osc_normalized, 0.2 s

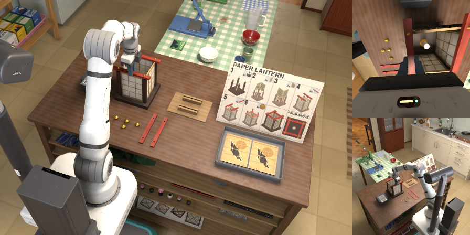R 595 89 205, 0 0 -100, 100 -2 0, 17. Base. Camera -476 -407 1282, 63 16 -76, 31 -95 6

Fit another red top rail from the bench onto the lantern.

[0.000, 0.000, -0.028, 0.000, 0.000, 0.000, 1.00, 0.000, 0.000, 0.000]
